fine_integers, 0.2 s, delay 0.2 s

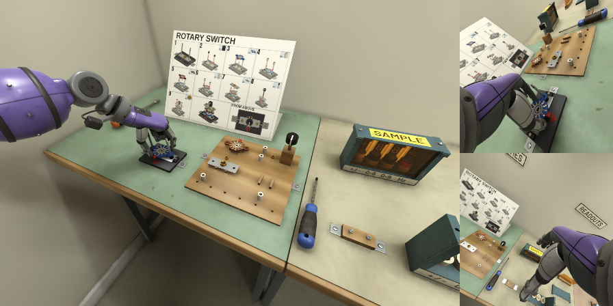R 415 -64 424, 0 0 -100, 100 0 0, 96, tips 15 -12 123, 21 106 124, 4 106 125, -13 107 122. L 481 393 25, 1 -2 -100, -76 65 -2, 27, tips 15 -17 125, 15 -75 125, 7 -44 67, -10 -41 60. Base. Head 25 42. Camera 181 35 394, 67 31 -67, 42 -91 0
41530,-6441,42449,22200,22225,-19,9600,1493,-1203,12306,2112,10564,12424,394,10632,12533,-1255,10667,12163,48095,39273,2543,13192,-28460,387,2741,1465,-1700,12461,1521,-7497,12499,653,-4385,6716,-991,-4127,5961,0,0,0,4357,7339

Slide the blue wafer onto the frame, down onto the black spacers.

41526,-6440,42450,22200,22224,-19,9600,1492,-1200,12307,2112,10562,12425,393,10631,12533,-1256,10666,12164,48095,39273,2443,13188,-28462,386,3085,1461,-1488,12470,1503,-7789,12515,653,-4377,6555,-994,-4151,5918,-20,-11,1,4358,7335
